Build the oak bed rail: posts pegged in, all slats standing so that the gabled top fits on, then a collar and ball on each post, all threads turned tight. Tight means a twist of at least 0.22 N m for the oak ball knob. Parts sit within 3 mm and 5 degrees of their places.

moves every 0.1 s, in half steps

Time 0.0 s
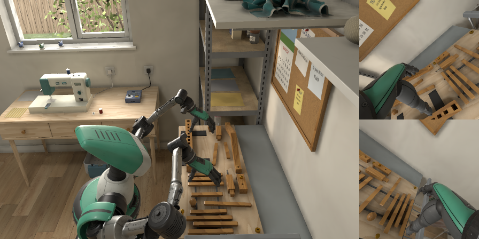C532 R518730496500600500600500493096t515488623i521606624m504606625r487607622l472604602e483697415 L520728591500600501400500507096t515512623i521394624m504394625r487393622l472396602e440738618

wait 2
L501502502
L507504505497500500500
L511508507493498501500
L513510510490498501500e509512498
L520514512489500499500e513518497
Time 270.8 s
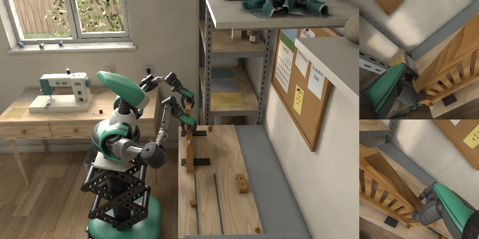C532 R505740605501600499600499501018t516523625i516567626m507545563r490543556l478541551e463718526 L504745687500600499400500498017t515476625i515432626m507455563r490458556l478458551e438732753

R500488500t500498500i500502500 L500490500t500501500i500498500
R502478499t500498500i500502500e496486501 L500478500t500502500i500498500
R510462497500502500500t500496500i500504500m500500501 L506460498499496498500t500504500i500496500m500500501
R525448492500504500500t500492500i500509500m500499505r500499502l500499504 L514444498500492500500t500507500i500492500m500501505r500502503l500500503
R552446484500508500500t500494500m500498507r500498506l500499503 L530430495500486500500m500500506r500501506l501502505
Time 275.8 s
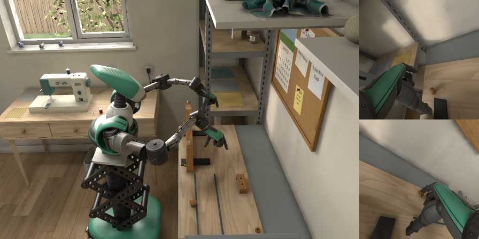C532 R541758594501600500597499475072t515488623i515606624m507544574r490540566l479539559e466717531 L539745681500600499414500448071t515512623i515395624m506456574r490460566l479461559e464720731

R497500500e496486501 L499500498
hold
hold
hold
L498496501
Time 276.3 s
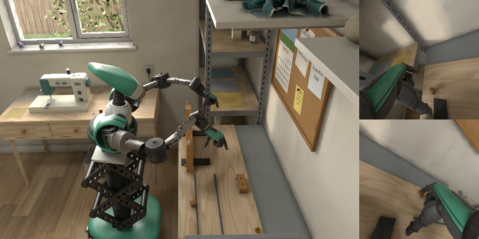C532 R541758594501600500597499475072t515488623i515606624m507544574r490540566l479539559e466715532 L540746680500600499414500448071t515512623i515395624m506456574r490460566l479461559e463718730

hold
hold
hold
B500498500
B500492500
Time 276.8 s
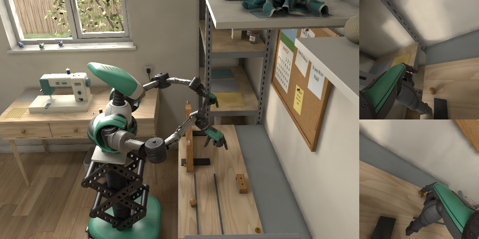C532 R541758594501600500597499475072t515488623i515606624m507544574r490540566l479539559e466715531 L539746681500600499414500448071t515512623i515395624m506456574r490460566l479461559e463718730

B500483500
B500473500
B500465499
B500458499
B500452499
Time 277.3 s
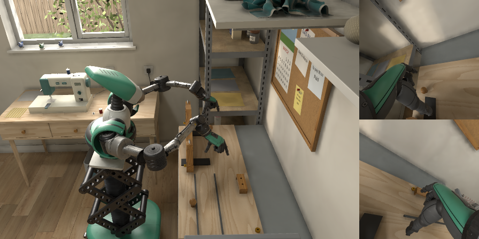C532 R541758578501600499597499475072t515488623i515606624m507544574r490540566l479539559e465715516 L539745665500600499414500449071t515512623i515395624m506456574r490460566l479461559e464718715

B499447500
B499443499
B500439499
B500436499
B500435499
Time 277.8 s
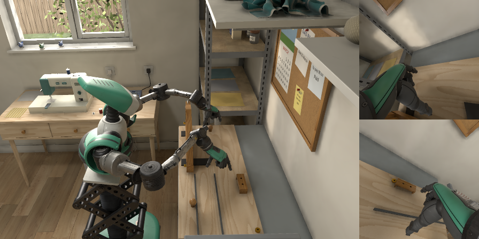C532 R541758547501600500597499475072t515488623i515606624m507544574r490540566l479539559e465715485 L539745634500600499414500449071t515512623i515395624m506456574r490460566l479461559e463718684

B500435499
B500437499
B499440499
B499444499
B500449500
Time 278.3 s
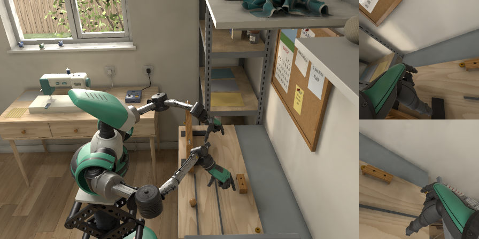C532 R540758512501600500597499474072t515488623i515606624m507544574r490540566l479539559e464715451 L539745599500600499414500449071t515512623i515395624m506456574r490460566l479461559e463718650

B500455500
B500461499
B500468499
B500477500
B500486500
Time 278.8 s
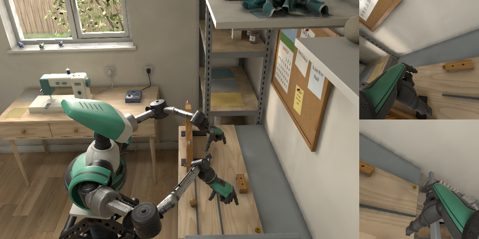C532 R540758492501600500597499474072t515488623i515606624m507544574r490540566l479539559e464715432 L539745579500600500414500449071t515512623i515395624m506456574r490460566l479461559e463718631

hold
hold
hold
hold
hold
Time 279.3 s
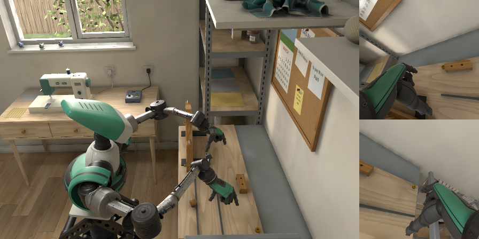C532 R540758492501600499597499474072t515488623i515606624m507544574r490540566l479539559e464715431 L539745579500600499414500449071t515512623i515395624m506456574r490460566l479461559e463718630

hold
hold
hold
hold
hold
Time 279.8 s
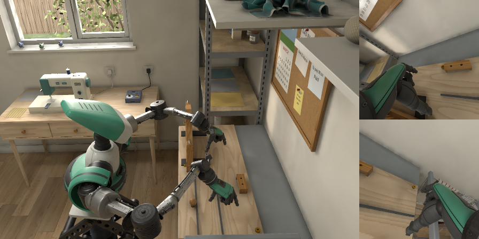C532 R540758492501600500597499474072t515488623i515606624m507544574r490540566l479539559e464715430 L539745579500600499414500449071t515512623i515395624m506456574r490460566l479461559e463718630

hold
hold
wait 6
Le497490503
Le493468504
Le488454505
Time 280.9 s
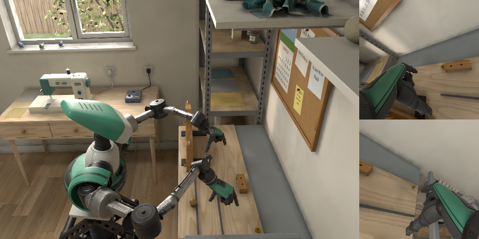C532 R540758492501600500597499474072t515488623i515606624m507544574r490540566l479539559e464715430 L539746579500600499414500449071t515512623i515395624m506456574r490460566l479461559e463715630

Le487450503
Re500500500 Le487448498
Le486446496
Le486448493
L498498501e487450490
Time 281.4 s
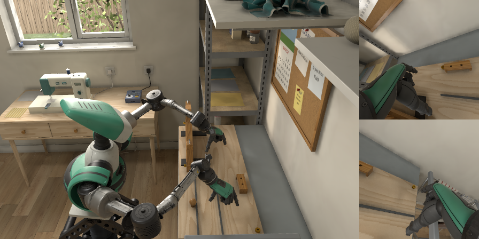C532 R540757492501600500597499474072t515488623i515606624m507544574r490540566l479539559e464715430 L539745579501600499414500449071t515512623i515395624m506456574r490460566l479461559e459701629

Le485448486
L501496502e488456486
Le492476494
hold
hold
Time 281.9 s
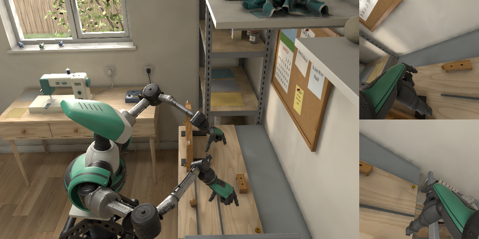C532 R540758492501600500597499474072t515488623i515606624m507544574r490540566l479539559e464715430 L539745579500600499414500449071t515512623i515395624m506456574r490460566l479461559e457693627

hold
hold
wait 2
R507506499t500505502i500492502 L507508496500504500500t500492502i500508502
R519514494t500510502i500486502 L519522492503508500500t500486502i500514502
R533526490t500513501i500484497 L536542490503514500500t500485499i500516497
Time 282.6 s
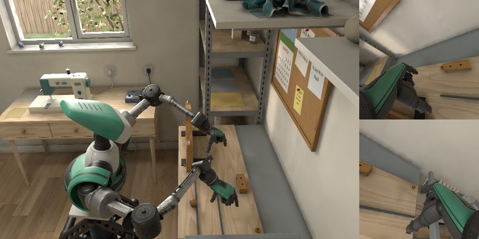C532 R542759491501600500597499474063t515493624i515598626m507544574r490540566l479539559e464716431 L541748578500600499412500452061t515505624i515402625m506456574r490460566l479461559e458694626

R548536485t500511499i500488493 L552560490500520500500t500488495i500512493
R565550481t500509495i500490486 L564574492500526500500t500490489i500510486
R577558479t500509490i501489486 L572580491499530498500t501489484i501511486
R583564477t500512484i501489490 L573582490499532498500t501490487i502510490e536544472
R584564475502500499500t500510486i500497495e525526547 L573584490499530498500t500493495i500500499e537546466
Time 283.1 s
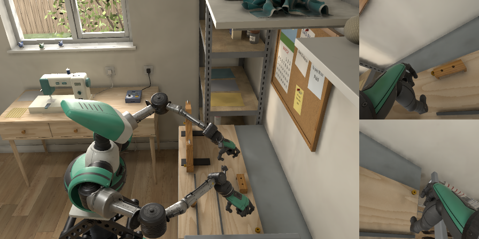C532 R559772486500600500597500474033t516511615i516576609m507544574r490540566l479539560e469723438 L558767575499600500404499474030t516485609i516424609m506456574r490460566l479461559e467704620

R577566476t501510492i500498499 L572584491499530498500t499498499i500502498m500500499r500500499e537558460
R570558480t500503497i500498500 L569578491500528497500t500497499i500503499m500500501r500500501e533562456
R552556484t500504499 L554576493500524497500t501498498i501502498e529560457
R542542488t500501499i500498499 L544562494497518497500i501503500m500500501r500500501e520550462
R525530492i500499500 L526546496499512498500t500499499i500502499
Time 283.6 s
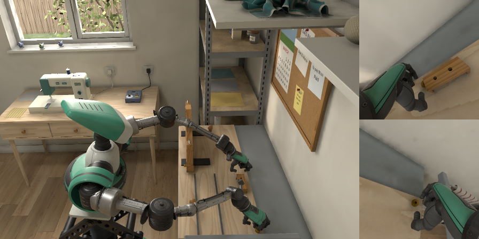C532 R576788481500600500597500474023t516520606i517573608m507544574r490540566l479539560e475730452 L574787573499600499400499496024t517480607i517426608m506456575r490460566l479461559e475719609

R512516498i500498500 L512528498500506497500t500496499i501506498m500500497r500500497l500500498
R503506500t500504500i501495499m500500498r500500498l500500498 L503510500t500499500i499500500m500500499r500500499l500500501
R499502498500500500500t500499500i500499500m499500500r500500501l500499500 L500502500t500498500i500503500m500500499l500500499
Rt500501500i500502500r500500501l500500501 Lt500500501i499498501m500500501r500500501l500500501
Rl500500501 Lm500500501
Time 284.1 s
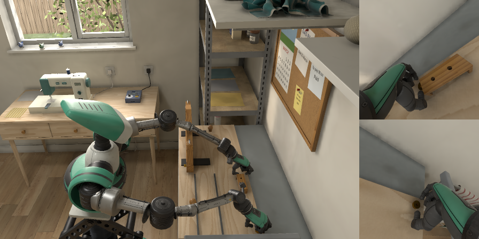C532 R578790481500600500597500474021t516521606i517570607m506544574r490540566l479539559e475731454 L576791573500600499400500499019t516478606i517430607m506456573r490460565l479461559e476722607

Rm500500501 Lt500501500
hold
hold
R500506500 L500506500
R500520500 L502520499501498502500
R501526502 L502526499
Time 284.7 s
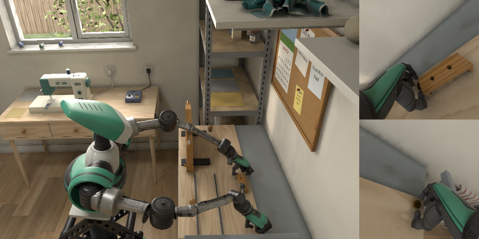C532 R578792480500600500597500474021t516522606i517572607m506544574r490540566l479539560e475732455 L576793573500600500400500499021t516478606i517428607m506456574r490460566l478461559e476723606

R501520502 L502518499
R500510500 L498510501
L497506500i500499501
R500504500
L500504500
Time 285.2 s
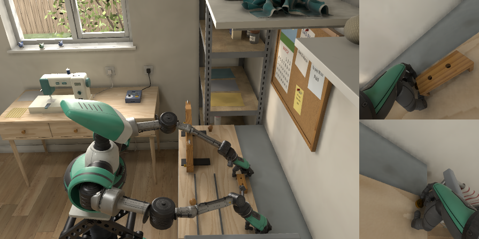C532 R578795481501600500597500474021t516522606i517572607m506544574r490540566l479539560e476734456 L576795573500600500400500498021t516478606i517428607m506456574r490460566l478461559e476725605

R500502500i499499501 Li500500502
hold
Lt501500501
Rt501504501i501495501 Lt501495500i500504501
L497504500
Rt501504500 Li500505501
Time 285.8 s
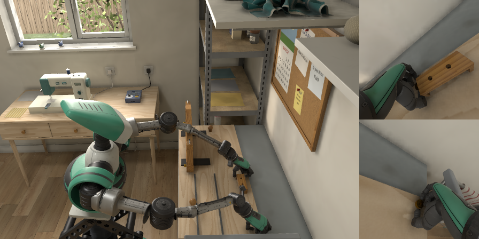C532 R578795480501600500597499474016t517525607i517569608m506544574r490540566l479539560e476734456 L576795573500600500400500498016t517474606i517431608m506456574r490460566l478461559e476725605

Ri500495500 L498504501t500498500i501505500
Rt500502500i500495500 L498502501i501505500
Rt500502500i500495500 Lt500498500i501505500
Rt500503500i500495500 L497502500t500497500i500505500
Rt500503500 Lt500497500i500505500
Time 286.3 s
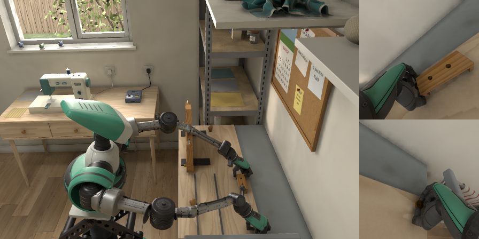C532 R578795480501600500597499474010t517529607i518564608m506543574r490540566l479539560e476734456 L576795573500600500400500498010t517471607i518436608m506456574r490460566l478461559e476724605

Ri500500501 Lt500501500i500501500
Rt500500499i500498499m500500499r500500499 Lt500499499i500502499m500500499r500500499l501500499
R498502501t500502498i501496498m500500497r500500497l500500497 Lt501497498i501504498m500500497r500500497l501500497
Ri501495498l501500497
Rt501504499i501495499m500500497r500500497 Lt500496499i501505499m500500497r500500497l501500497
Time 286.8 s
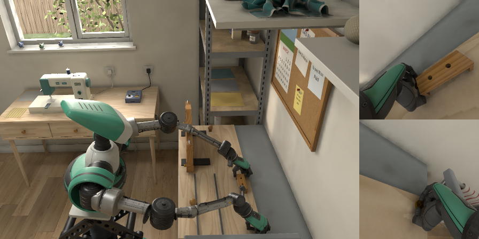C532 R578795480501600500597500474009t517530606i518563607m506543571r490540564l479539557e476734456 L576795573500600500400500498009t518470606i518437607m506456571r490460563l479461557e476724605

Rm500500497r500500497l501501497 Lm500500497r500500497l501500498
Rm500500497r500500497 Lm500500497l500500498
Rm500500497r500500497l500500498 Lm500500497r500500497l500500498
Rt500504498i501495498m500500497r500500497l500500498
R500500500 L500500500m500500497r500499497l500499498
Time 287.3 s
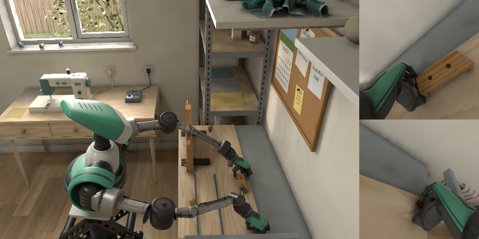C532 R578795481501600500597500474008t518530606i518563607m506544567r491540559l479540554e476734456 L576795573500600500400500498008t518470606i518437608m506456567r490460559l479461554e476724605

R500496500m500500497r500501497l500501498 L500496500
R500488500 L500492500i501506498m500500497l500499498
R500480500 L500486500
R499466498m500501498r499501499l500501499 L494476502m500499498r500499499l500499499
R496446498 L485466505500498500500
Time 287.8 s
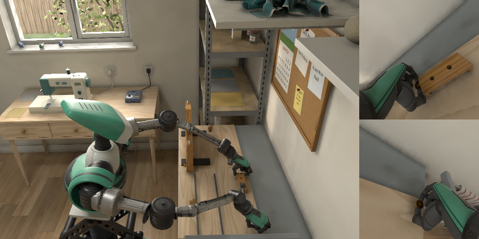C532 R578789480500600500597500474009t518530606i518563608m506544563r490541557l478541552e475732454 L575791573499600500400499498009t518470606i518437608m506456563r490459557l478459551e476723606

R493424501 L474450509
R492406499r500502499 L462438514500496500500r499499499
R487396500e494452481 L449428517500494500500e467446557
R482396500e493450480 L437424522498494501500e458444562
R467408499e487458469 L429420524498494501500e452448567
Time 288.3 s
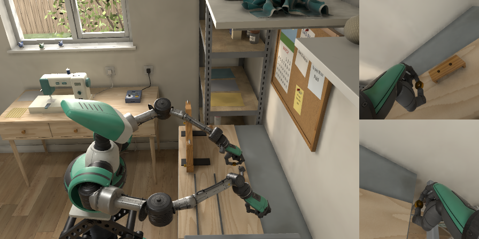C532 R574764481501600500597499474009t518530606i518563608m506545563r490543556l478542551e474721449 L563774578500600499400500494009t518470606i518437608m506455563r490458556l478459551e469711620

R449430499e481470453 L426420527500494500500e447458564
R428454499e470478437 L427420525501494502500e445464555
R407480498e459490424 L427424525500494503500e447470548
R399496499e456496427 L436428521500494503500
R405508500e457500437 L445444518500494503500
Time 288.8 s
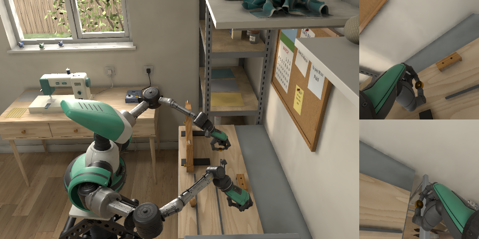C532 R552756481501600500597499474009t518530606i518563608m506545563r490543556l478542551e465716432 L544754584500600499401500488009t518470606i518437608m506455563r490458556l478459551e455702635

R423510500 L462458514
R449512499 L475472511
R472512501 L487484506501498502500
hold
hold
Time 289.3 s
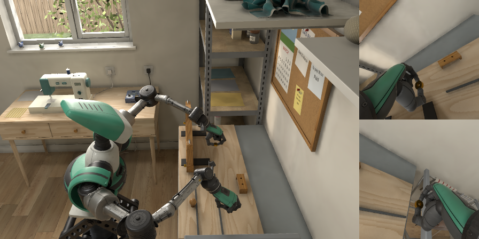C532 R543758481501600500597499474009t518530606i518563608m506545563r490543556l478542551e460717425 L539749586500600500401500486009t518470606i518437608m506455563r490458556l478459551e450700638

hold
hold
hold
B500502500
B500507500
L498500501 B500516500
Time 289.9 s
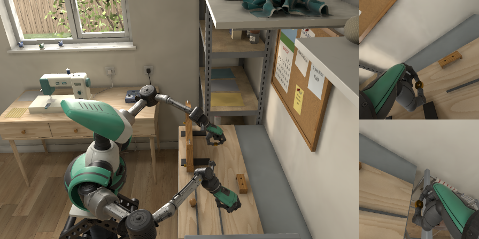C532 R543759482500600501597500474009t518530606i518563608m506545563r490543556l478542551e460717426 L539749587500600500401500486009t518470606i518437608m506455563r490458556l478459551e450700639

B500525500
B501533500
L499500508497500500500 B501540501
B501546501
B500552501
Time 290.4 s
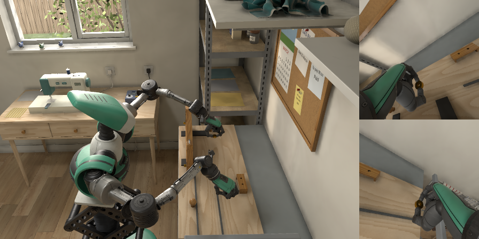C532 R544759503500600501597500475009t518530606i518563608m506545563r490543556l478542551e461717445 L540749608500600499401500486009t518470606i518437608m506455563r490458556l478459551e450700658

B500556500
B501560500
B501563501
B501565501
B501565501
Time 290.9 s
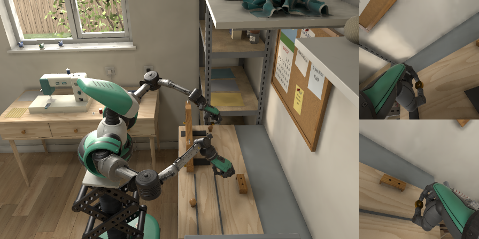C532 R544759537500600500597500475009t518530606i518563608m506545563r490543556l478542551e461717478 L540749642500600499401500486009t518470606i518437608m506455563r490458556l478459551e450700691

B501563501
B501561501
B501558501
Lt499497499i501506496r500499500 B500554500
B500549500
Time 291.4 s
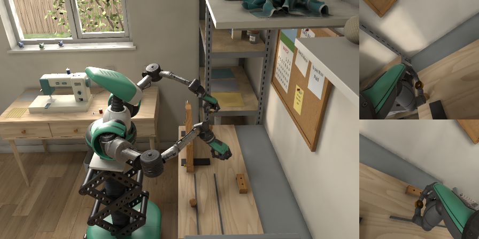C532 R545759569500600500597500475009t518530606i518563608m506545563r490543556l478542551e462717510 L541749674500600499401499485009t518470607i518437608m506455563r490458556l478459551e451700723

B501543501
B501536501
B500528500
B500519500
B500511500
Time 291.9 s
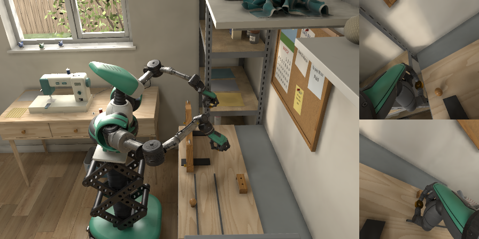C532 R545758585500600500597500475009t518530606i518563608m506545563r490543556l478542551e463717528 L541749690500600499401500485009t517470607i518437608m506455563r490457556l478459551e451700741

hold
hold
hold
hold
hold
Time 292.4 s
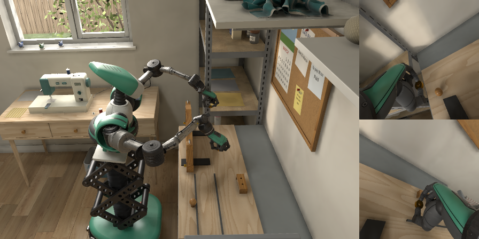C532 R545759585500600500597500475009t518530606i518563608m506545563r490543556l478542551e463717529 L541749690500600499401500485009t517470607i518437608m506455563r490457556l478459551e451700742

R491488502500496500500 L488490505
R480476498500492500500 L475480505500498500500
R465456499500486500500 L455462509500496500500
R449440499500480500500 L436450515501494502500
R436424499500474500500 L420444521501492502500
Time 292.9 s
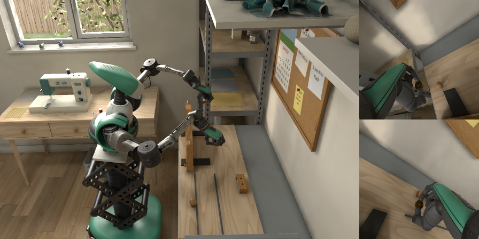C532 R537748585501600500599499487009t518530606i518563608m506545563r490543556l478542551e458715524 L530741693500600499402500482009t517470607i518437608m506455563r490457556l478459551e445700746

R429418500500472500500 L412450523501490502500
R421428499500470500500e454480465 L406464525500490500500e438514535
R415444499500468500500 L406484525501492502500e436522533
R409466499500470500500 L418502520501494502500
R407486498500472503500 L438516516501496502500
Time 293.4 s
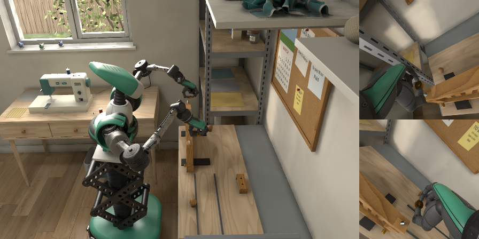C532 R514734585502600500599498514009t518530606i518563608m506545563r490543556l478542551e445712515 L507736699501600500403501475009t517470607i518437608m506455563r490457556l478459551e429705755

R422504498500476503500 L465518509
R442516500501482502500 L484516503500498503500
R466518500501490502500 L496510501
R484516500
hold
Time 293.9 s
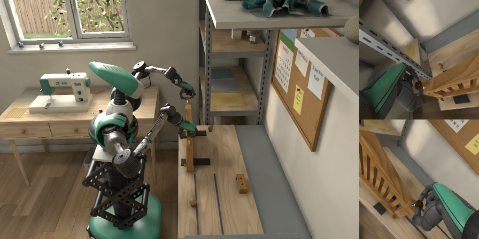C532 R503738585502600500597498525009t518530606i518563608m506545563r490543556l478542551e436715510 L504739699500600500404499474009t517470607i518437608m506455563r490457556l478459551e426709757

hold
hold
R500500500498498501500
hold
R500500500500500500500t500503499i500494497
hold
